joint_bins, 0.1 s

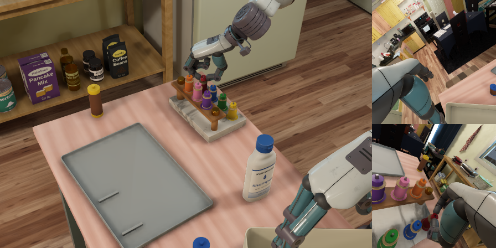R joints 74 106 -92 127 28 -52 93, 421 -628 954, 5 -5 -100, 76 -65 7, 5, tips 25 39 133, 27 73 136, 9 55 80. L joints 105 46 -63 112 66 -98 58, 687 158 1330, 0 0 -100, -100 0 0, 119, tips 22 14 152, 30 -130 154, 6 -130 154. Torso joints 532. Base. Camera 1052 411 1886, -35 -64 -68, -88 47 2

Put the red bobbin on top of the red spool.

128 127 127 128 127 128 129 0 128 128 128 128 128 128 128 128 128 128 128 128 128 128 128 128 255 128 128 128 128 128 128 128 128 128 128 128 128 128
